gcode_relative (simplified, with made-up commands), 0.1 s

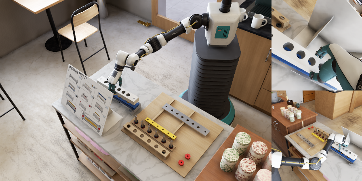R 487 -696 913, 0 1 -100, 83 -56 -1, 45, tips 14 16 124, 24 76 125, 6 76 125, -10 42 56, -22 41 51. Base. Camera 1661 -369 2160, -68 -12 -73, -11 99 -6

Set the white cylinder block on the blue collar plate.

G91 G1 X0.4 Y-0.3 Z-7.8 A0.0 B0.0 C0.0 S29.6
M100 (thumb) -0.6 -3.1 1.1
M100 (index) 0.1 2.0 0.2
M100 (middle) 0.2 1.7 0.6
